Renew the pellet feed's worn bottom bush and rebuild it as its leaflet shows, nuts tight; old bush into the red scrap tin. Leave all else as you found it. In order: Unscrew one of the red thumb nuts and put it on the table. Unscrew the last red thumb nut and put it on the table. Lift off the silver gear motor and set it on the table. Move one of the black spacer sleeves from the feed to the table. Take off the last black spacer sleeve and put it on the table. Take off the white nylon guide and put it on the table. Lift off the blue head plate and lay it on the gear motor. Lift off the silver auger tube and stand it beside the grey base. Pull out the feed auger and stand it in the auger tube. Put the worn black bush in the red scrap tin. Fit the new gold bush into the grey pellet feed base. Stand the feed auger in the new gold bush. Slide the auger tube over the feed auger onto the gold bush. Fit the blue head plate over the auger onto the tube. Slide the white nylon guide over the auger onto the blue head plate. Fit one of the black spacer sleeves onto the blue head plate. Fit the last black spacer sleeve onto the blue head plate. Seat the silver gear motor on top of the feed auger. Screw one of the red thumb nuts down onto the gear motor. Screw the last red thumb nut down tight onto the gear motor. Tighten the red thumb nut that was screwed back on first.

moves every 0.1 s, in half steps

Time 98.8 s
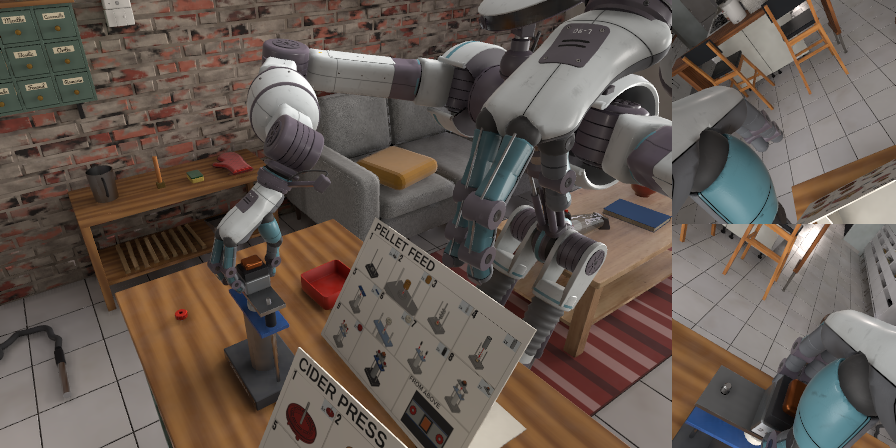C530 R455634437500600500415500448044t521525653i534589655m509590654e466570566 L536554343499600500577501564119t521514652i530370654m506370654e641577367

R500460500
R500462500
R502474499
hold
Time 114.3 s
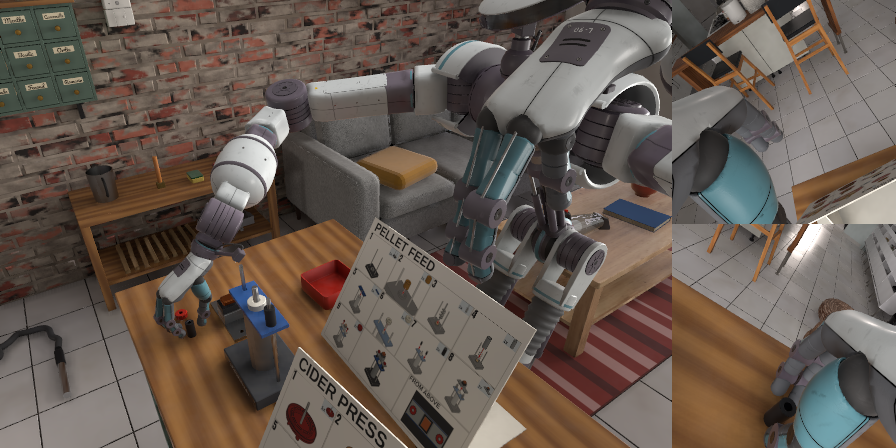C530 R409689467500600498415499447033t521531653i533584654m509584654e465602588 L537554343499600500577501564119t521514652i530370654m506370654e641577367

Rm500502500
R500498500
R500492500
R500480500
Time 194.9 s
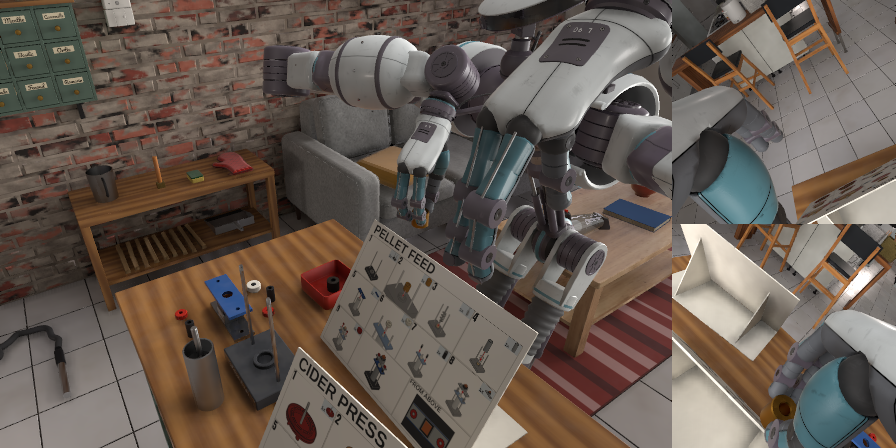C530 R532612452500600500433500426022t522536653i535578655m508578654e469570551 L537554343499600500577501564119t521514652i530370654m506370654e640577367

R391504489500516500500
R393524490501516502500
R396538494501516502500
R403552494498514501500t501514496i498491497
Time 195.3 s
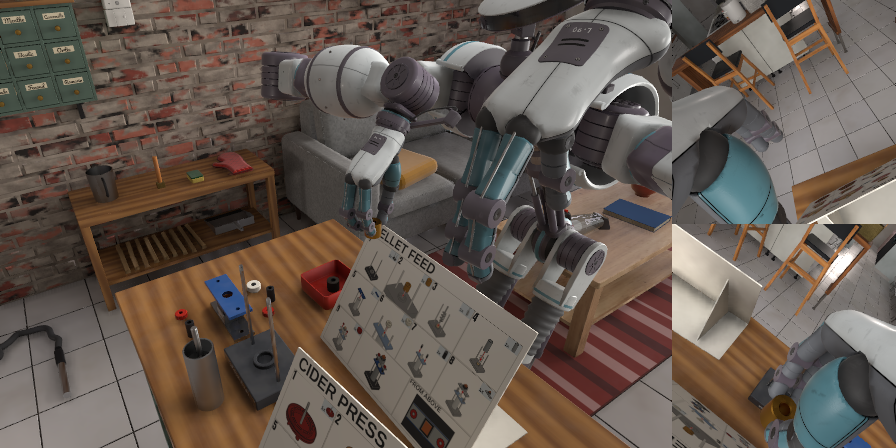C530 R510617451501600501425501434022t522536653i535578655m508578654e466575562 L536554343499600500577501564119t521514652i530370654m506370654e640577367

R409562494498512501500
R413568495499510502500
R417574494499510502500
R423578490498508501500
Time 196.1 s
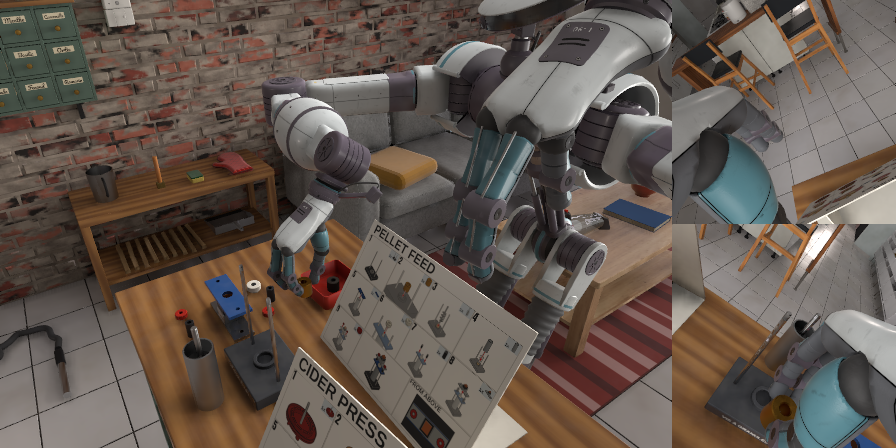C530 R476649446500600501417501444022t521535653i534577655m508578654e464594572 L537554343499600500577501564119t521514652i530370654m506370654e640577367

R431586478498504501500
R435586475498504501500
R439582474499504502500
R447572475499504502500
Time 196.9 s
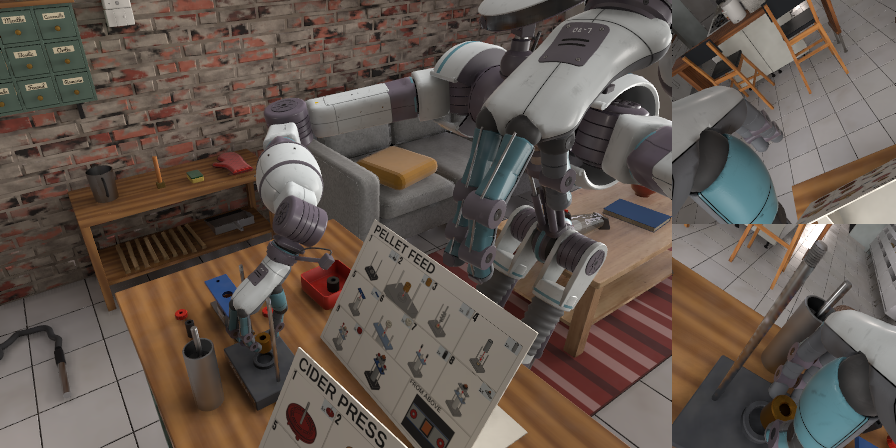C530 R455676438500600501415501447022t521535653i534577655m508578654e466608567 L536554343499600500577501564119t521514652i530370654m506370654e640577367

R496520495498500501500
R501510498
hold
hold
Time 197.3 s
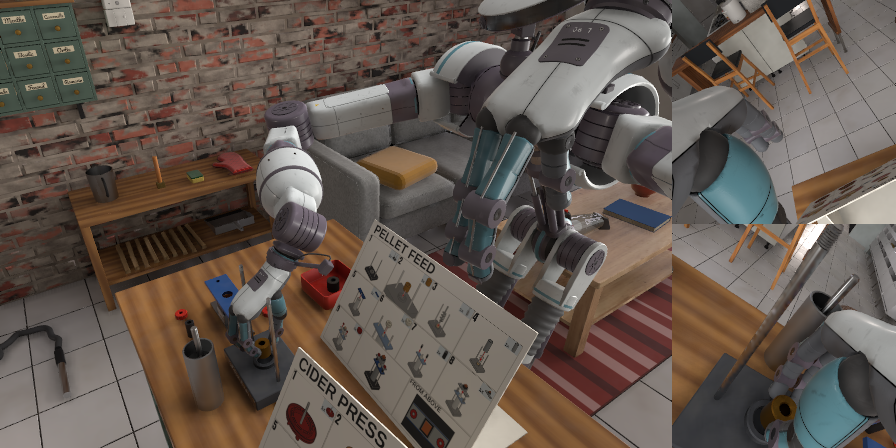C530 R455678438500600500415500447022t521535653i534577655m508578654e466610567 L537554343499600500577501564119t521514652i530370654m506370654e640577367

hold
R501504498498502501500
R501510496
R501516496
R499518498
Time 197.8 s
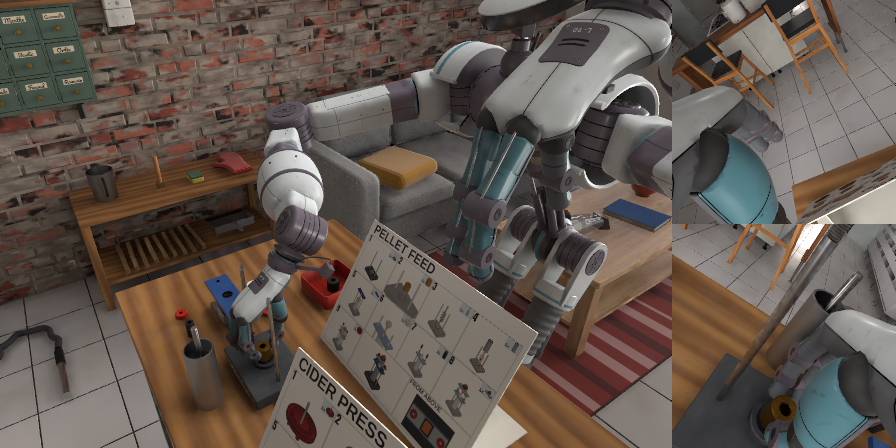C530 R455680437500600500415499448022t521535653i534577655m508578654e466611566 L537554343499600500577501564119t521514652i530370654m506370654e640577367

R500518500
R500514500
R500510500
hold
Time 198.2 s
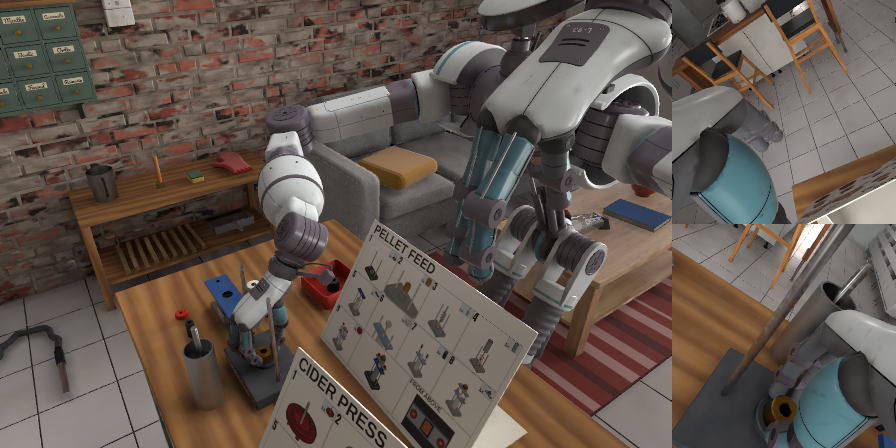C530 R455683437500600500415500448022t521535653i534577655m508578654e467613566 L536554343499600500577501564119t521514652i530370654m506370654e640577367

hold
Rt501507499i499496499m500497499
Rt500499500i500499500m500499500
Ri500501500m500501500
hold
Rt500500499i500501500m500501500
Rt500499500i500501500m500502500
Rt500495500i500505500m500506500
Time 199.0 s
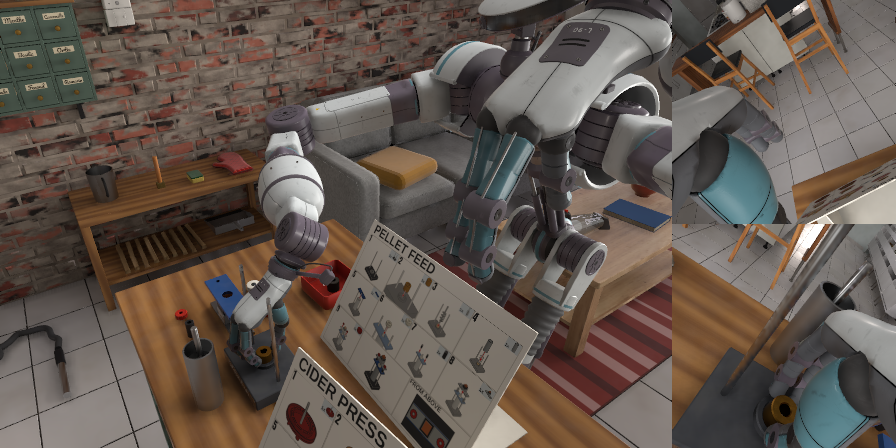C530 R455683437500600500415499448027t521532653i534579655m508580655e467613566 L537554343499600500577501564119t521514652i530370654m506370654e640577367

Rt500492500i499512499m500510500
Rt500492500i499512500m500510500
Rt500496500i500507500
R500500500m501503500
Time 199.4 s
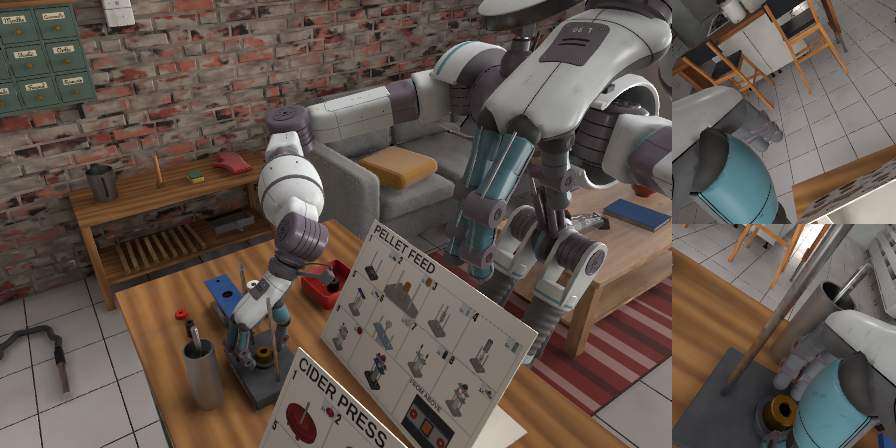C530 R455683437500600500415499448046t521524653i534591655m509591655e467613566 L537554343499600500577501564119t521514652i530370654m506370654e640577367

hold
R500496500
R500488500
R500474500
R500458500
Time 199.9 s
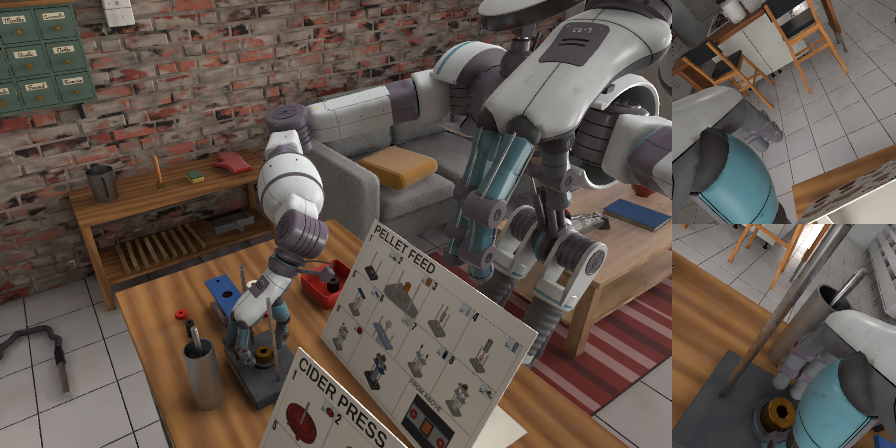C530 R455680437500600499415499448046t521524653i534591655m509591655e466612566 L536554343499600500577501564119t521514652i530370654m506370654e640577367

R498438499
R493422496
R480410487
R467406478
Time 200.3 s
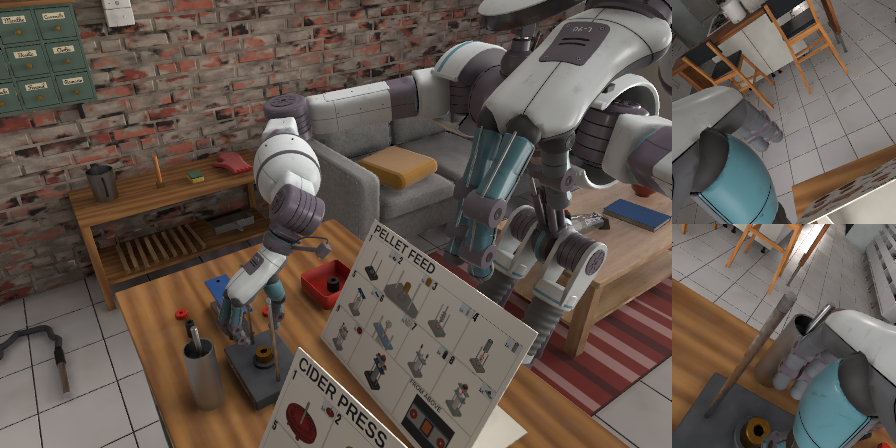C530 R453665436499600499415499448046t521524653i534591655m509591655e465604566 L537553344499600500577501564119t521514652i530370654m506370654e640577367

R454408469502498499500
R444414464
R437424460
R434438458
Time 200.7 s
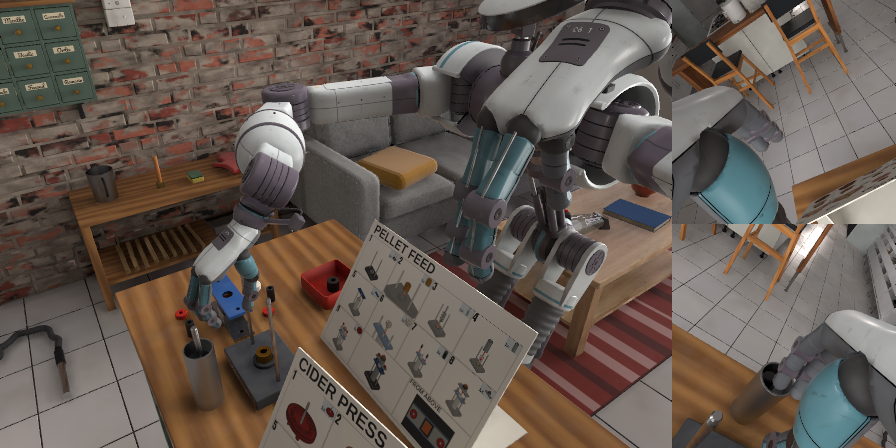C530 R443647429500600500415500447046t521524653i534591655m509591655e466594559 L537554343499600500577501564119t521514652i530370654m506370654e640577367

R439456461500500500500
R447476465
R462496475
R478510488
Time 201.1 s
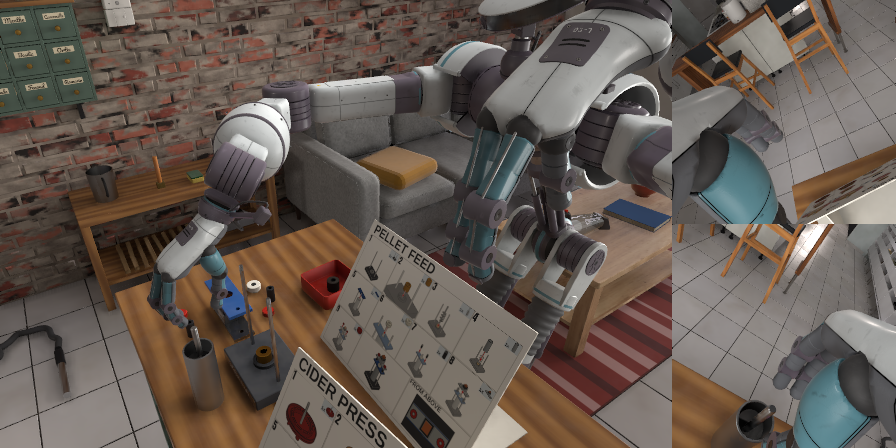C530 R431641422501600501415501447046t521524653i534591655m509591655e467591551 L537554343499600500577501564119t521514652i530370654m506370654e640577367

R493514496
hold
hold
R500500500
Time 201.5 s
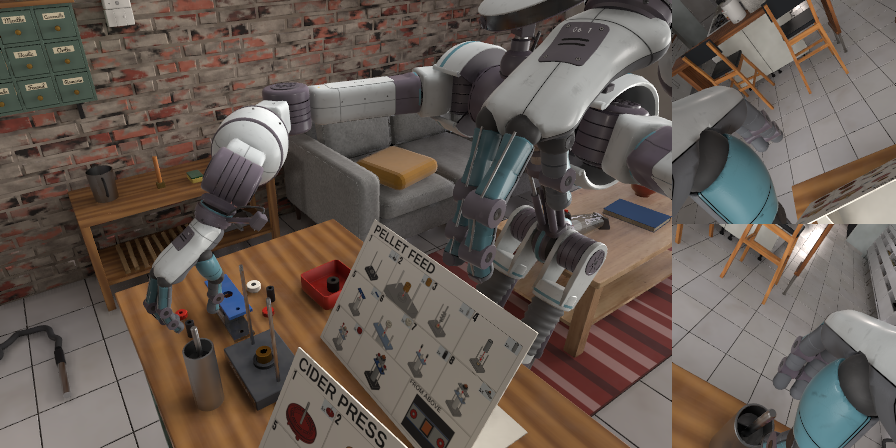C530 R430642421500600500415500447046t521524653i534591655m509591655e467592550 L537553344499600500577501564119t521514652i530370654m506370654e640577367

hold
R499504498t500504500i500496500m500496500
R498512499t500506500i500495500m500495500
R498526499i500495500m500495500
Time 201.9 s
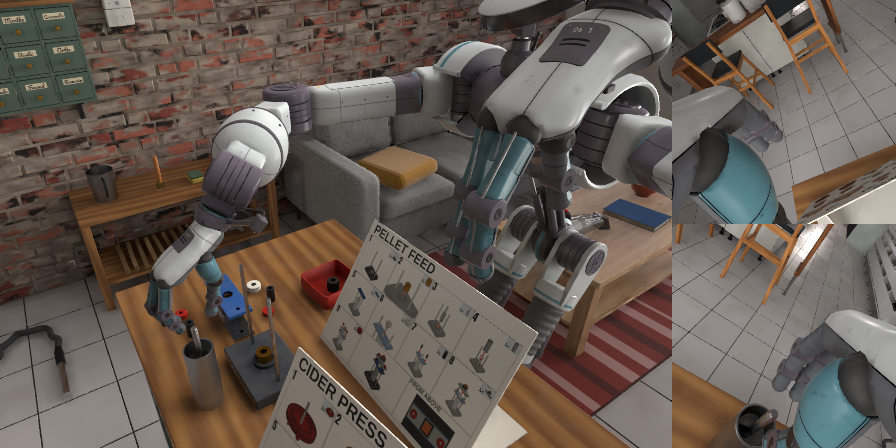C530 R430644421500600500415500447038t521529653i534587655m509587655e467593550 L537554343499600500577501564119t521514652i530370654m506370654e640577367

R498540499t500501500i500499500m500499500
R498548499t501504499i499498499m500498499
R498546499t500501500i500499500m500498500
R500538500m500499500
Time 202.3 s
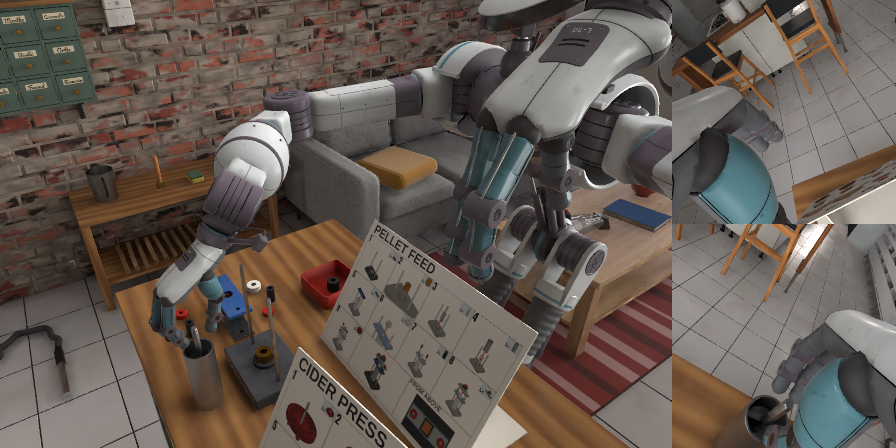C530 R430653421500600500415500447033t521531653i534585654m509585654e468597550 L536554343499600500577501564119t521514652i530370654m506370654e640577367

R501528502t500505499i500497500m500497499
R501514502t500501500i500499500m500499500
R500506500t500503500i500499500m500498500
Rt500498501i500501500m500501501
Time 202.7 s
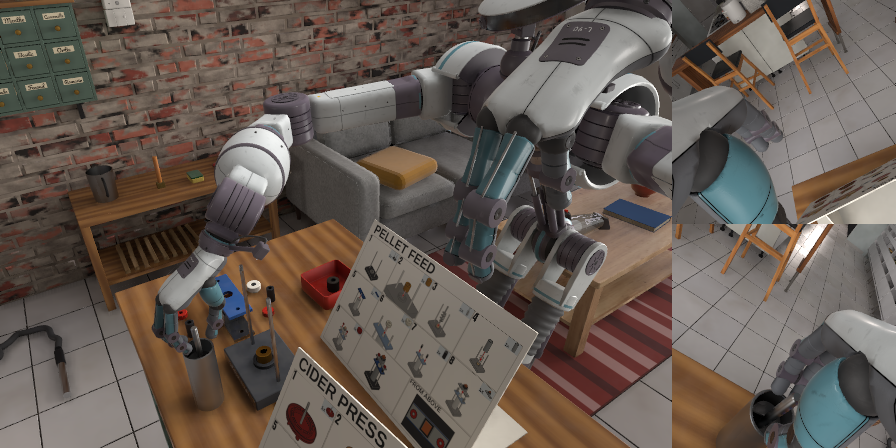C530 R430656421500600500415500447029t521533653i534583654m509583654e468599550 L537553343499600500577501564119t521514652i530370654m506370654e640577367

hold
hold
Rt500503500i500497500m500496500
Rt500506500i500496500m500495500
Ri500496500m500495500
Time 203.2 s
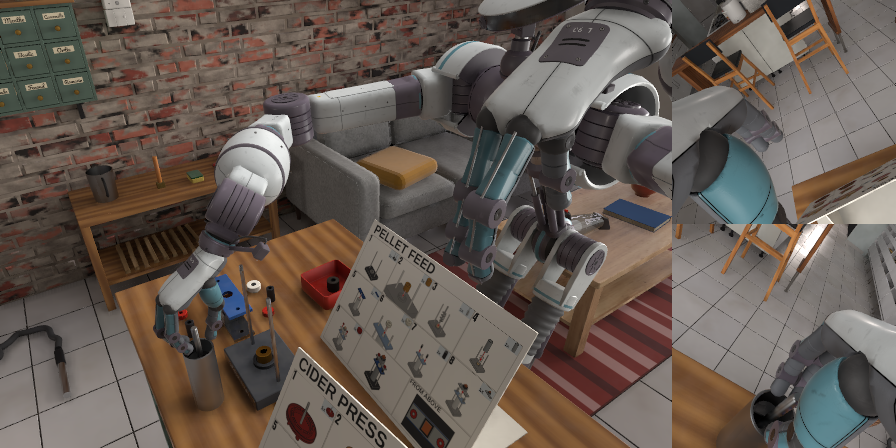C530 R430656421500600500415500447024t521536653i534581654m509580655e468599550 L537554343499600500577501564119t521514652i530370654m506370654e640577367

Rt500505500i500496500m500495500
Rt500505500i500496500m500495500
Ri500496500m500495500
Rt500505500i500496500m500495500
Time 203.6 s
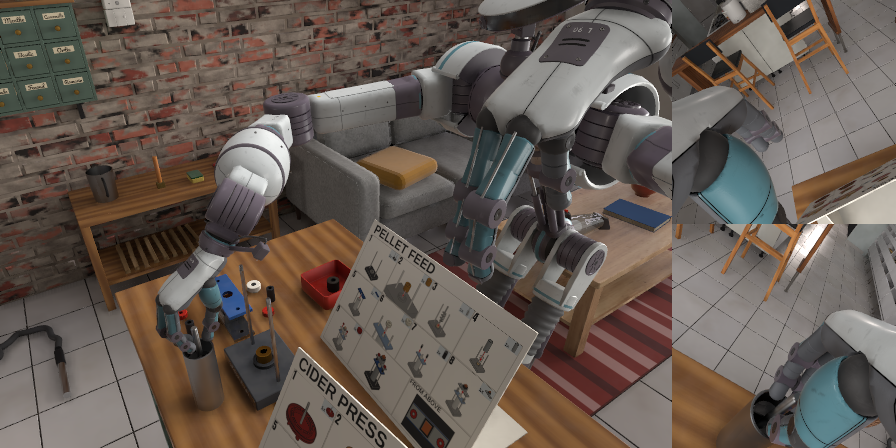C530 R430656421500600500415500447013t522541653i534576654m509574655e468599550 L537554343499600500577501564119t521514652i530370654m506370654e640577367

Rt500505500i500496500m500495500
Rt500505500i500495500m500494500
Rt500505500i500495500m500494500
Rt500505500i500495500m500494500
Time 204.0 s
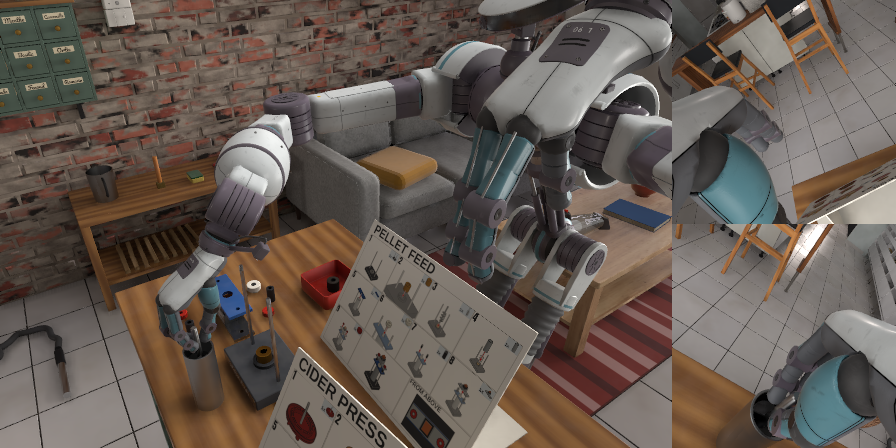C530 R430656421500600500415500447002t522546654i534571655m509568655e468599550 L537554343499600500577501564119t521514652i530370654m506370654e640577367

Rt500501500i500499500m500499500
R500500500t500506498i499498499m499498498
Rt501512496i499495498m499496497
Rt501515494i498493497m499494496
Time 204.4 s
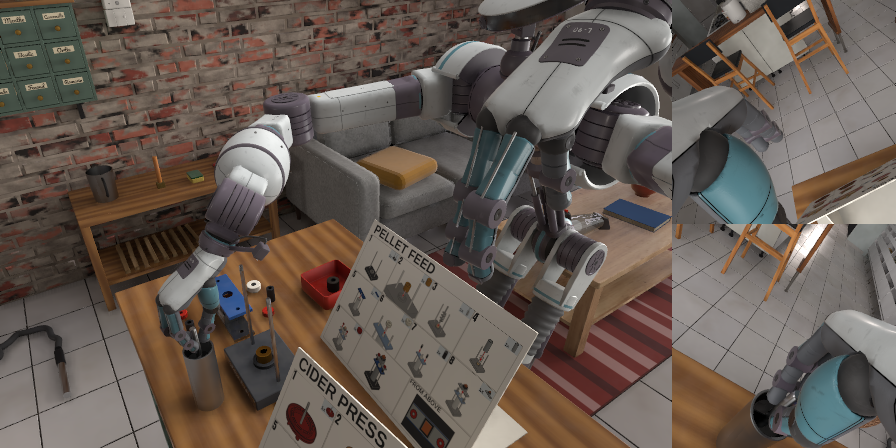C530 R430656421500600500415500447000t522549653i534571655m509565653e468599550 L537554343499600500577501564119t521514652i530370654m506370654e640577367

Rt501510496i499494498m500497499
R500496500t501508497m500497499
R500490500
R500484500m500498499
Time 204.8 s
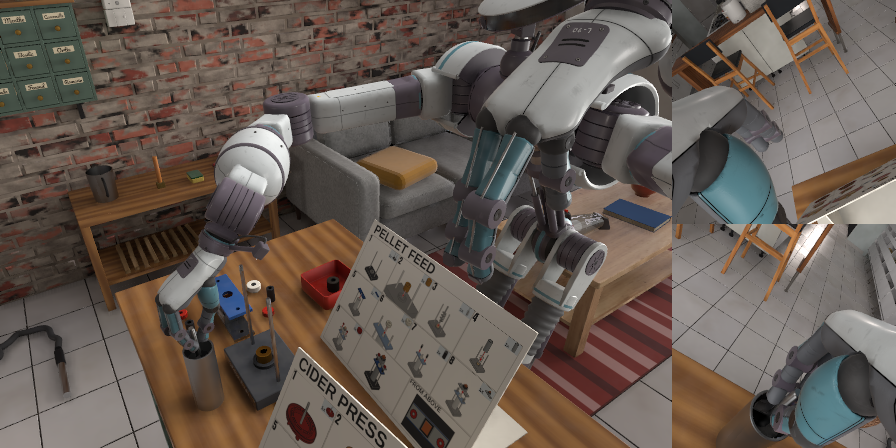C530 R430656421500600500415500447000t521550652i534571655m509564653e468599550 L536554343499600500577500564119t521514652i530370654m506370654e640577367

R499480498
R501478498
R501474498t501509497m500497499
R500466500t501510497i498493498
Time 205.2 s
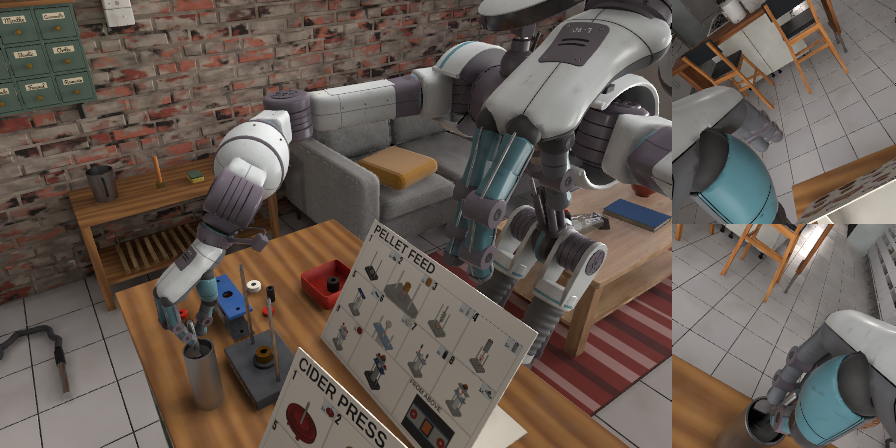C530 R430651420500600500415500447000t521550652i534571655m509564653e468597550 L536554343499600500577501564119t521514652i530370654m506370654e640577367

R500454500t501512496m500496498
R501444502i498492497
R500436500
R500436500
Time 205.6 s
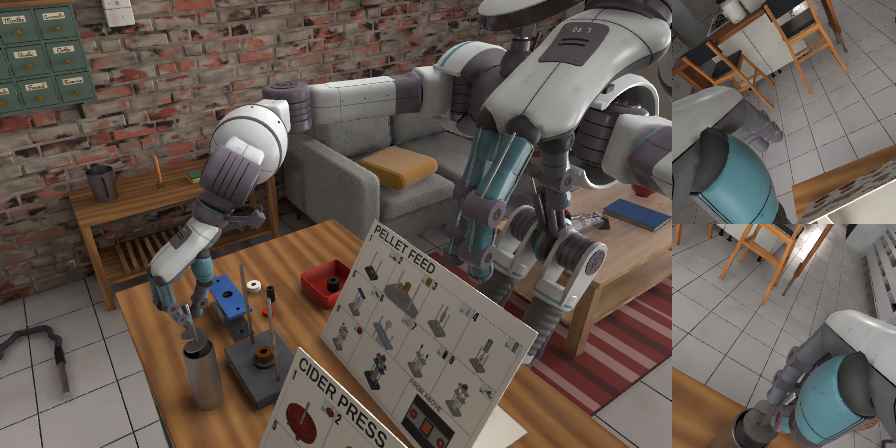C530 R430640420500600500415500447000t521551652i534571655m509563653e467591550 L536554343499600500577501564119t521514652i530370654m506370654e640577367

R500438500
R500438500
R500438500
R500438500
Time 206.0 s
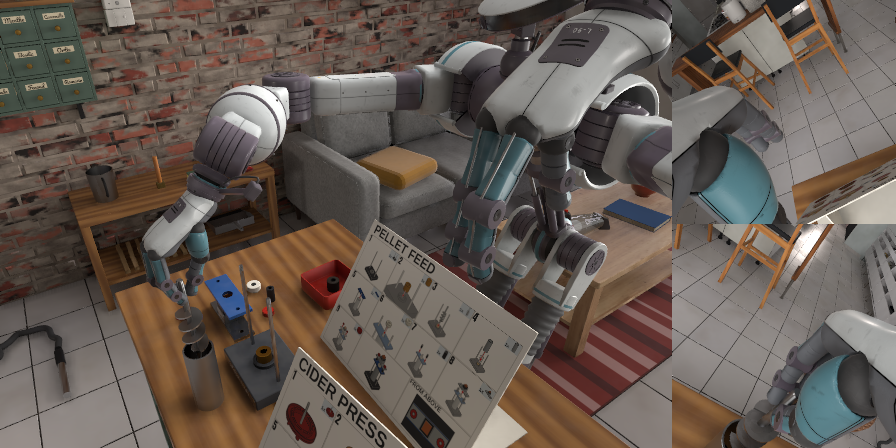C530 R430627420500600500415500447000t521551652i534571655m509563653e468585549 L536554343499600500577500564119t521514652i530370654m506370654e640577367

R500442500
R501454502
R500468500
R500482500
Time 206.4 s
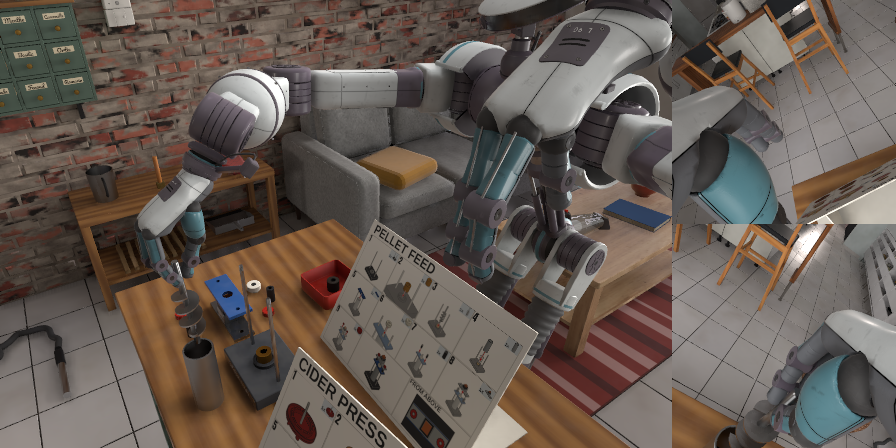C530 R430619421500600500415500447000t521551652i534571655m509563653e468580549 L537554343499600500577501564119t521514652i530370654m506370654e640577367

hold
hold
hold
R507498504
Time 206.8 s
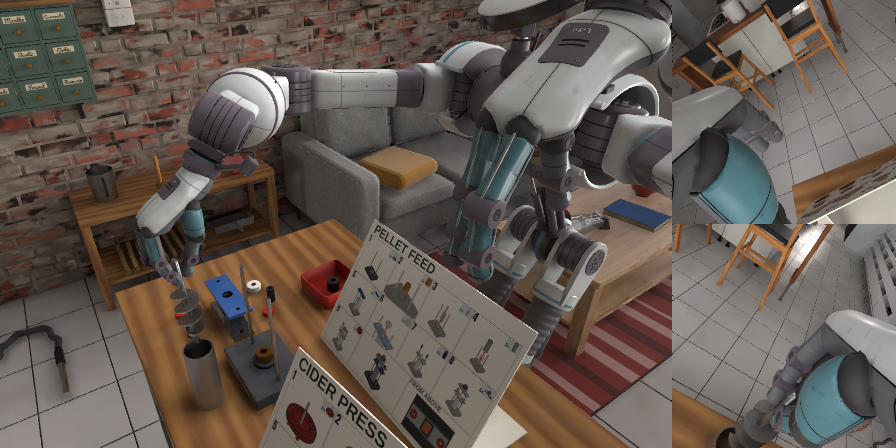C530 R430618421500600500415500447000t521551652i534571655m509563653e468580548 L536554343499600500577500564119t521514652i530370654m506370654e640577367

R515500508
R528502517
R539504527
R555508534
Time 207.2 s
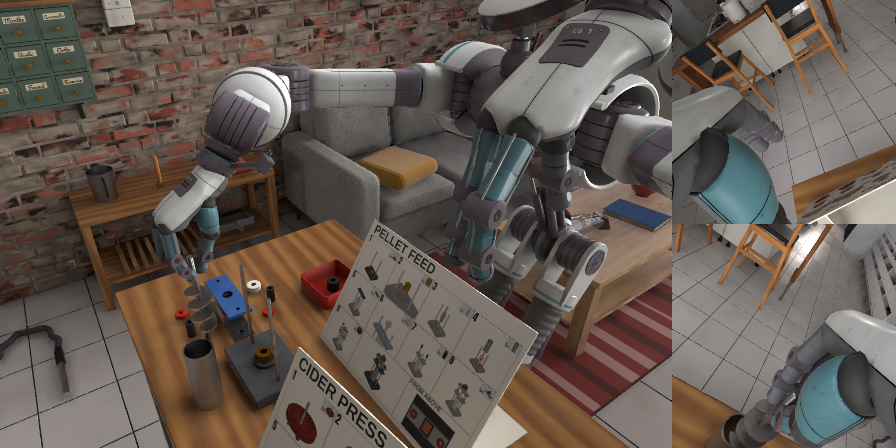C530 R436619424500600500415500447000t521551652i534571655m509563653e467580553 L536554343499600500577500564119t521514652i530370654m506370654e640577367

R568516541
R576528547
R576538547
R565548538
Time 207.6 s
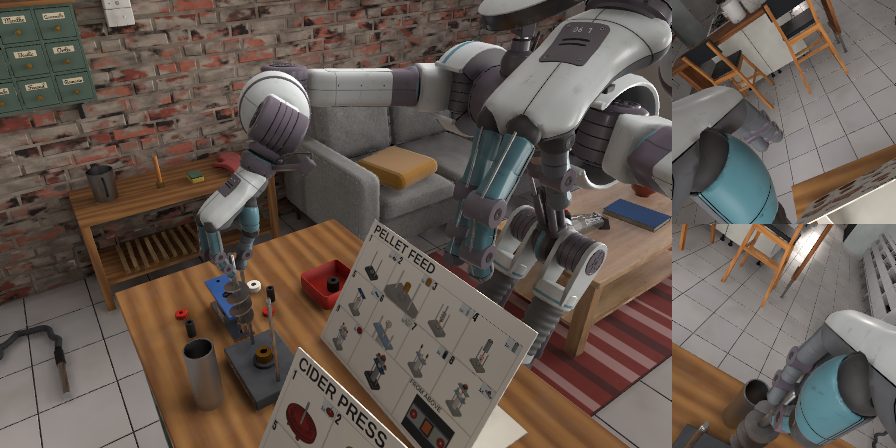C530 R451626434499600499415499447000t521551652i534571655m509563653e465582562 L537554343499600500577501564119t521514652i530370654m506370654e640577367

R547556528
R527554515
R512546507
R504532501
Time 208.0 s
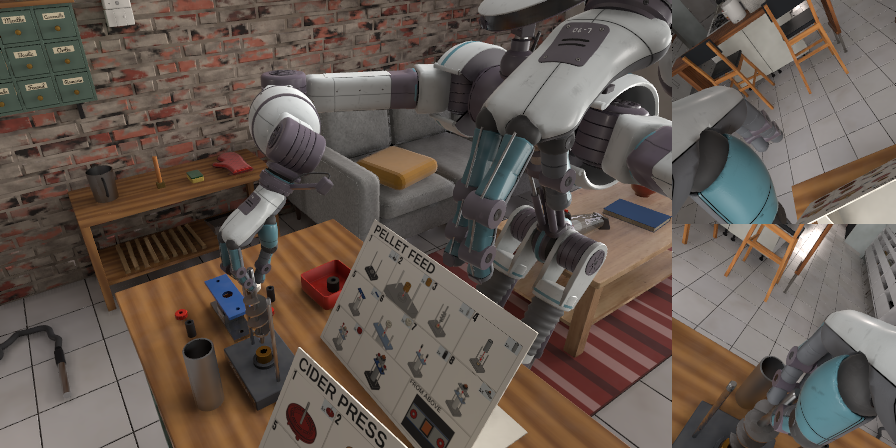C530 R456637437500600500415500447000t521551652i534571655m509563653e465588566 L536554343499600500577500564119t521514652i530370654m506370654e640577367

R502520501
R500508500
hold
R500500500
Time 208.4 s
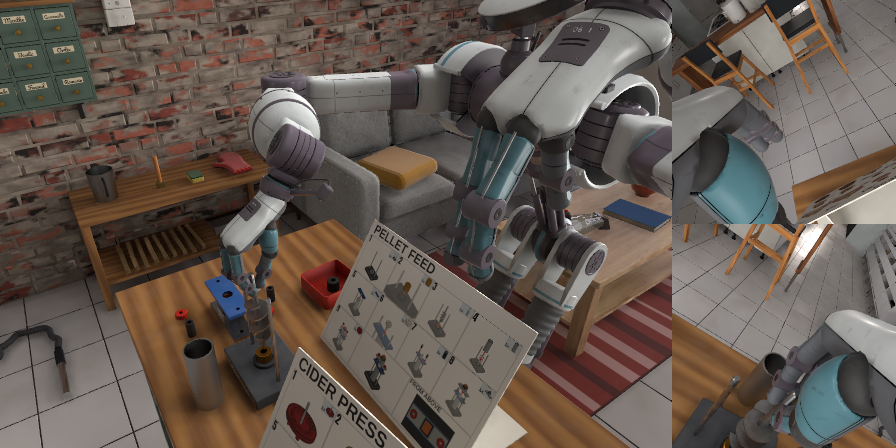C530 R456639437500600500415500447000t521551652i534571655m509563653e465589566 L537554343499600500577501564119t521514652i530370654m506370654e640577367

hold
hold
hold
R502502499
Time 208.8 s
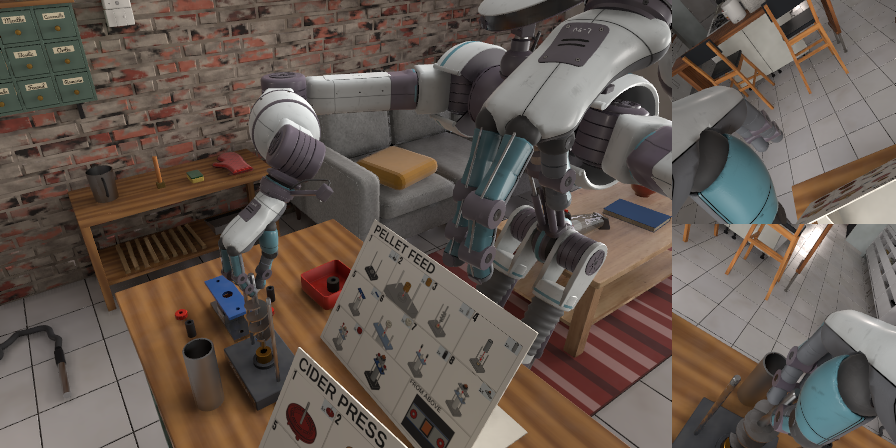C530 R456639437500600500415500447000t521551652i534571655m509563653e465589566 L536554343499600500577500564119t521514652i530370654m506370654e640577367

R501508498
R501514498499500502500
R499514498
R500512500
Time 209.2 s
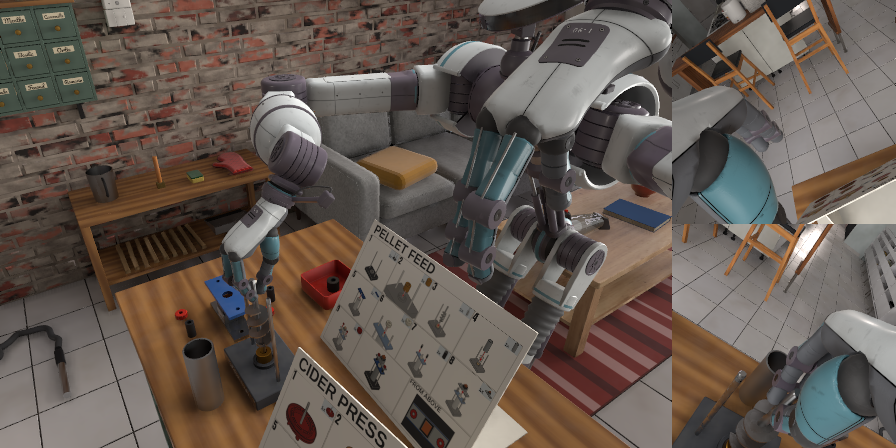C530 R456642436499600500415499447000t521551652i534571655m509563653e465591566 L536554343499600500577500564119t521514652i530370654m506370654e640577367

R500510500
hold
hold
hold
hold
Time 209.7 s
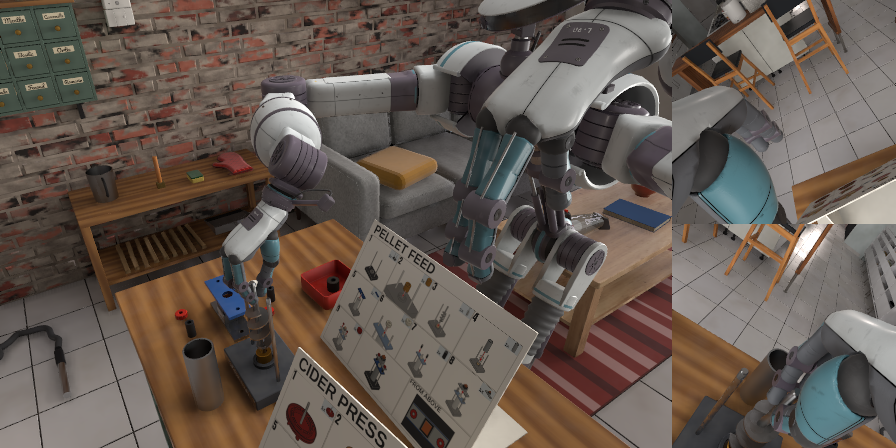C530 R456643436499600500415499447000t521551652i534571655m509563653e465591566 L536554343499600500577501564119t521514652i530370654m506370654e640577367

R501502504
R504508505
R504514507
R504514507
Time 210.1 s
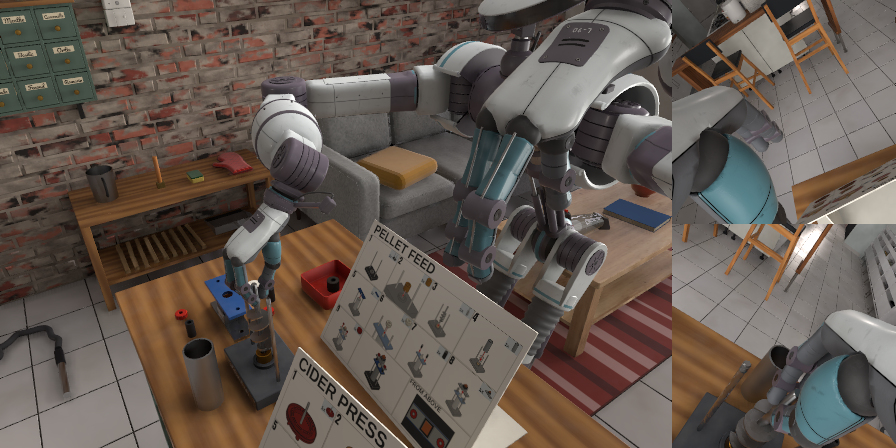C530 R457645437499600500415499447000t521551652i534571655m509563653e464592567 L536554343499600500577500564119t521514652i530370654m506370654e640577367

R502514508
R502512506
hold
hold
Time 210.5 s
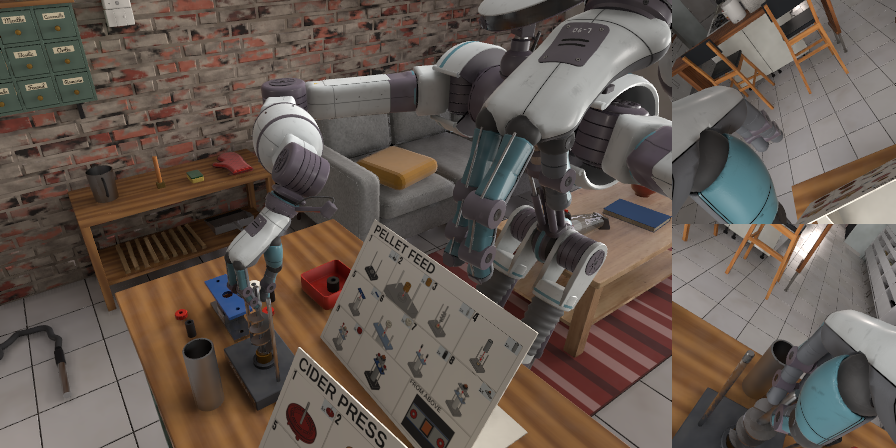C530 R457648438499600500415499447000t521551652i534571655m509563653e464594568 L536554343499600500577501564119t521514652i530370654m506370654e640577367

hold
R500500500t501511496i498493498m499497499
Rt501499500i499502500m500508502
Rt500477502i500518501m501523503
Rt500463502i502530500m501537502
Rt500465500i501526499m500532500
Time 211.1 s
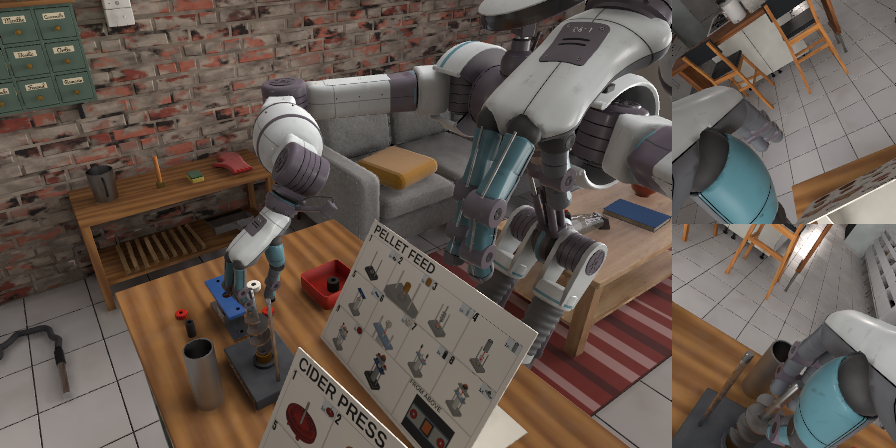C530 R457648438499600500415499447034t521532654i535588656m509584655e464594568 L537554343499600500577501564119t521514652i530370654m506370654e640577367

Ri499520498m499526498
R500500500t500492499i498508499m500510499
Ri499502500m500503500
hold
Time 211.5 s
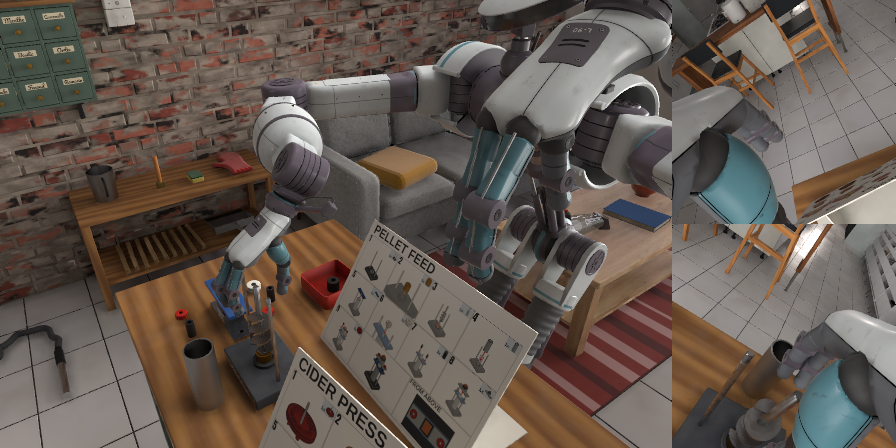C530 R457648438499600500415499447074t521511653i534606654m509606654e464594568 L537554343499600500577500564119t521514652i530370654m506370654e640577367

hold
R500498500
R500492500
R500484500
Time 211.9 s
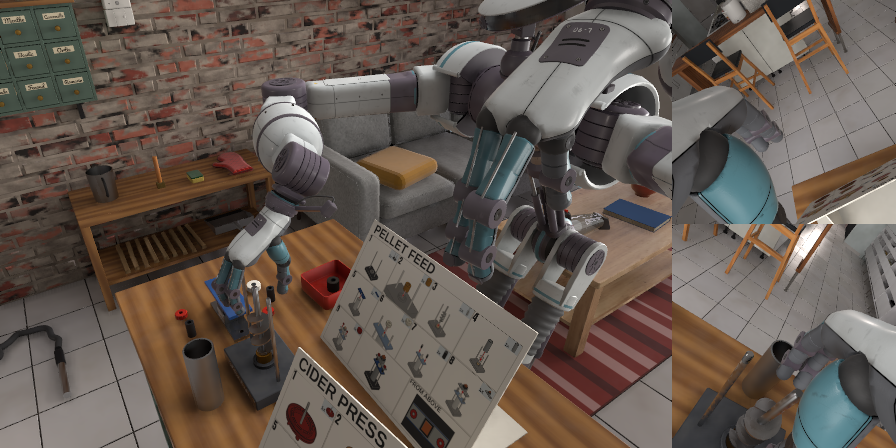C530 R457647438499600500415499447073t521511653i534605654m509605654e464593568 L537554343499600500577501564119t521514652i530370654m506370654e640577367

R500468500
R500456500
R498456501
R495464497
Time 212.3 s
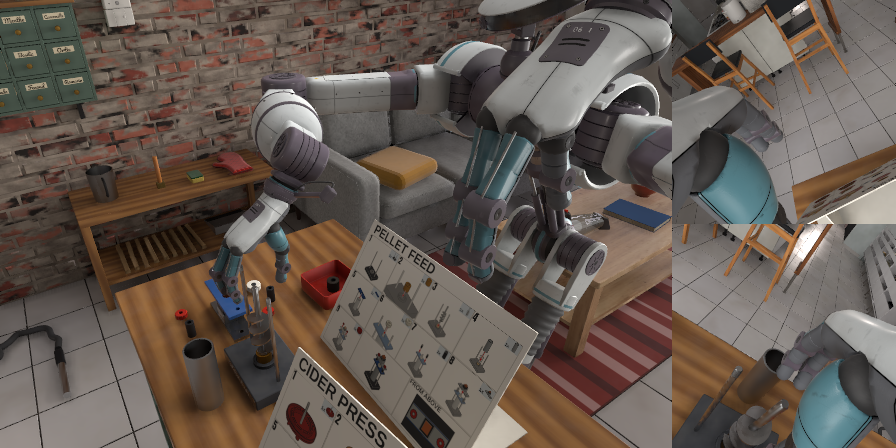C530 R457639438499600500415499447073t521511653i534605654m509605654e464590568 L537554343499600500577501564119t521514652i530370654m506370654e640577367

R482476488
R467486480
R452492468
R437492460
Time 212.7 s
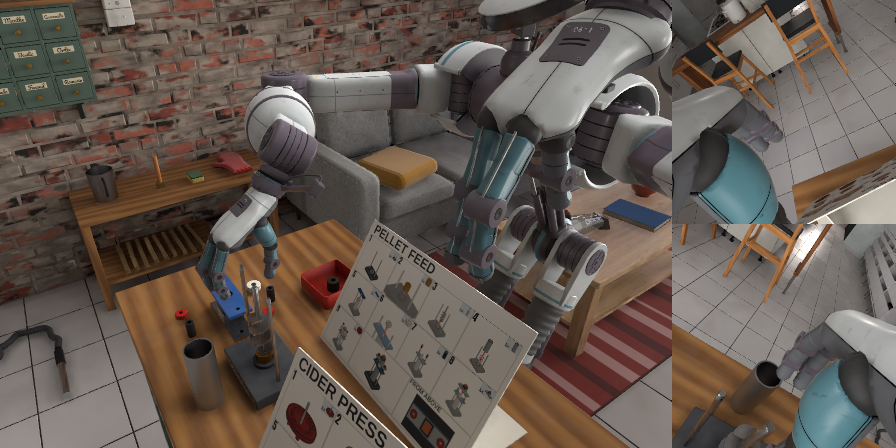C530 R451636434499600500415499447073t521511653i534605654m509605654e465588564 L537554344499600500577501564119t521514652i530370654m506370654e640577367

R424502451500500500500
R418518446500500500500
R426540450
R439554459
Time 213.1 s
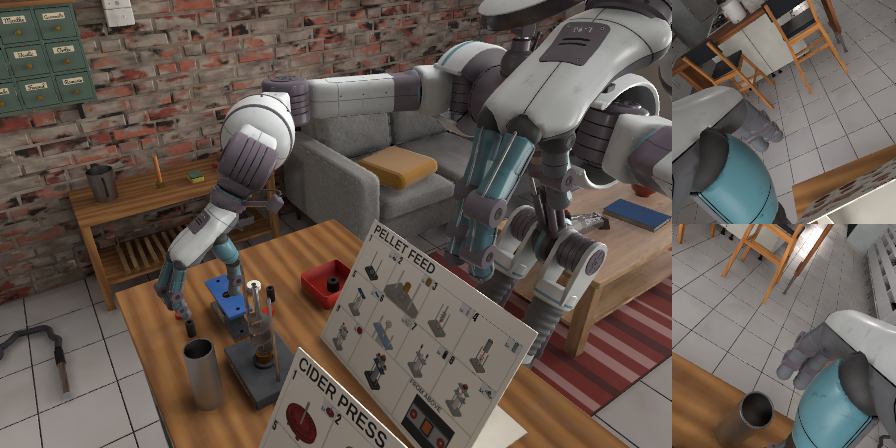C530 R435638424500600501415501447073t521511653i534605654m509605654e467589554 L537554343499600500577501564119t521514652i530370654m506370654e640577367

R457560473
R475552484
R490540494
R498526499
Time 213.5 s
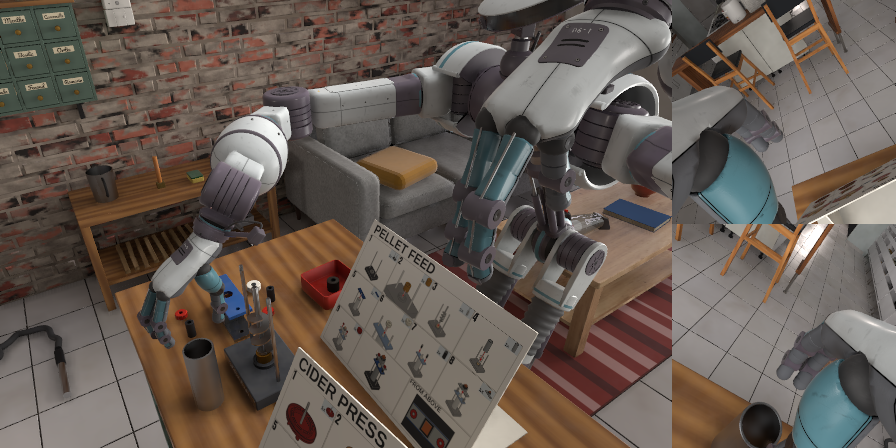C530 R429649420500600500415500447073t521511653i534605655m509605654e468595549 L536554343499600500577500564119t521514652i530370654m506370654e640577367

R500512500500502500500
R500504500
R500500500500500500500
R500500500
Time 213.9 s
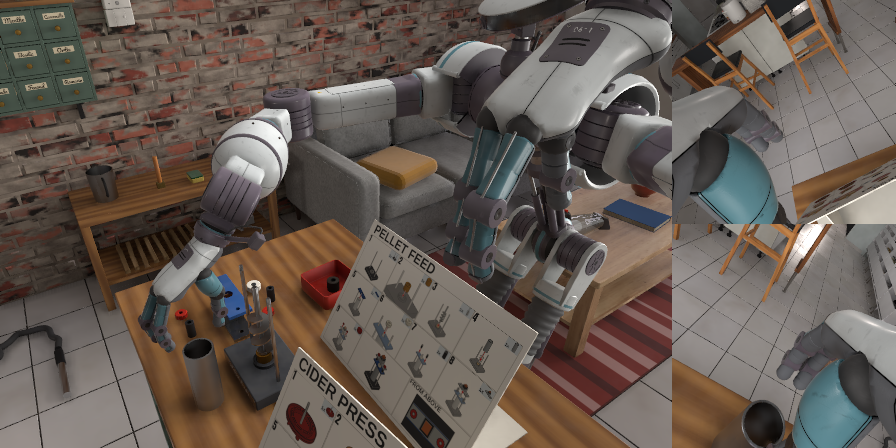C530 R429651420500600500415500447073t521511653i534605654m509605654e468596549 L537554343499600500577501564119t521514652i530370654m506370654e640577367

R500502500
R500508500
R500516500
R500532500
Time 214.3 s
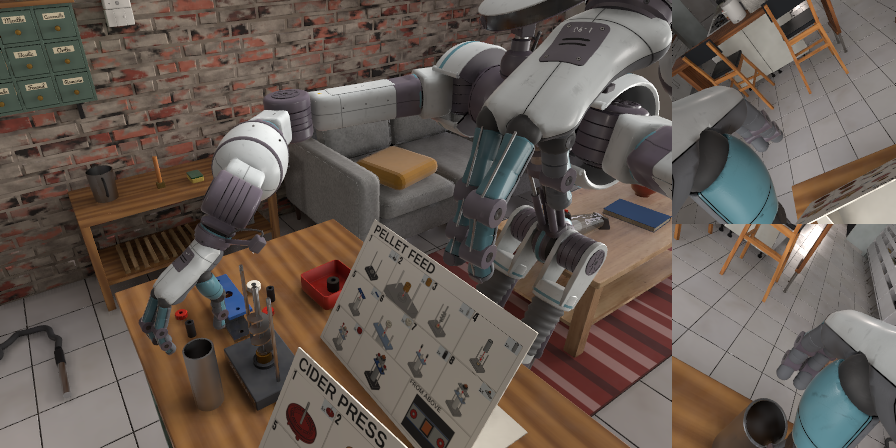C530 R429653420500600500415500447073t521511653i534605655m509605654e468596549 L537554343499600500577501564119t521514652i530370654m506370654e640577367

R500546500
R500550500
R500542500
R500532500
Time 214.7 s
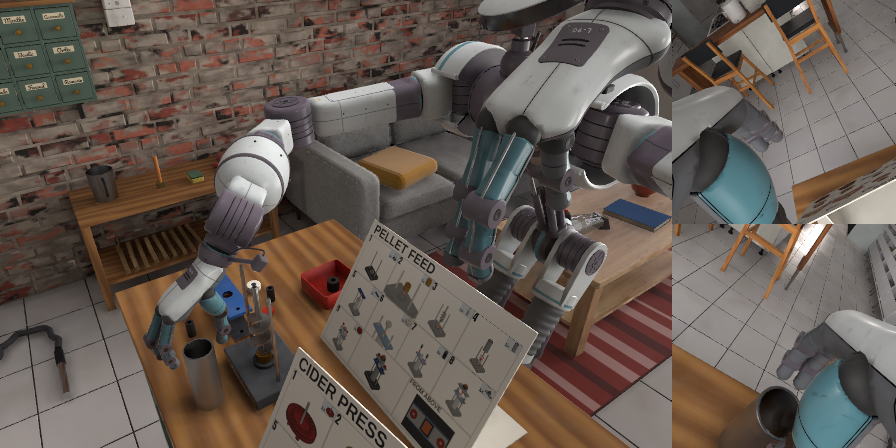C530 R429662420500600500415500447073t521511653i534605655m509605654e468601549 L536554343499600500577501564119t521514652i530370654m506370654e640577367

R502522499
R500510500
hold
R500500500
hold
Rt500502500i500498500m500499501
Rt500505500i500495500m500495501
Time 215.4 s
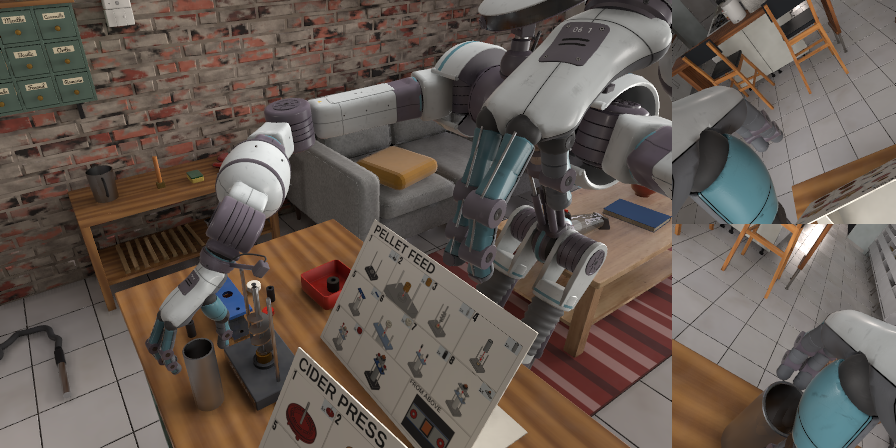C530 R429664420500600500415500447073t521512653i534605655m509605654e468602549 L537554343499600500577501564119t521514652i530370654m506370654e640577367

Rt500505500i500495500m500495500
Rt500504500i500495500m500495500
Rt500504500i500495500m500495500
Ri500495500m500495500
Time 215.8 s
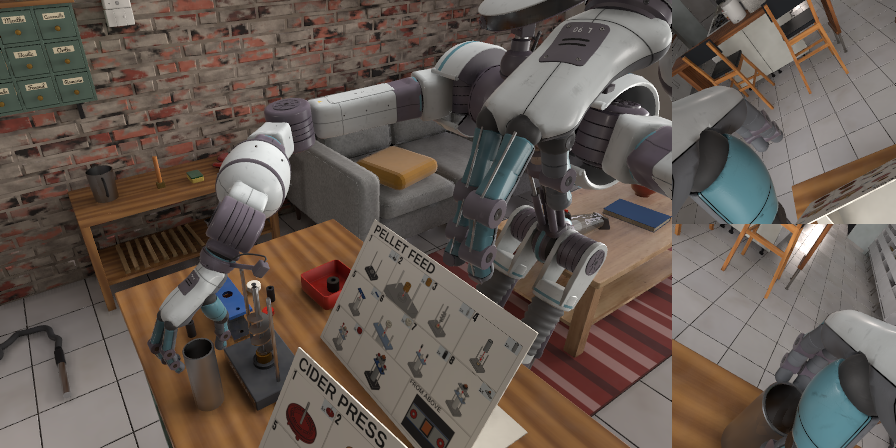C530 R429664420500600500415500447061t522517653i534598655m509599655e468602549 L537554343499600500577501564119t521514652i530370654m506370654e640577367

Rt500504500i500495500m500495500
Rt500504500i500495500m500495500
Rt500504500i500495500m500495500
Rt500499500i500495500m500495500
